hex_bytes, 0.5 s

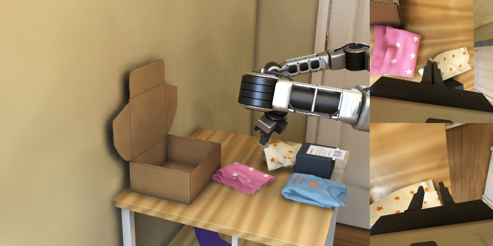R 315 576 1564, 0 100 0, 41 0 91, 38. L 254 538 1327, -13 88 47, 68 -27 69, 2. Base. Camera 652, 0 34 94, 100 0 0

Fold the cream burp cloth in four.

7456B3A4F7FA8027E1A8B800800800800800800FC1800800800
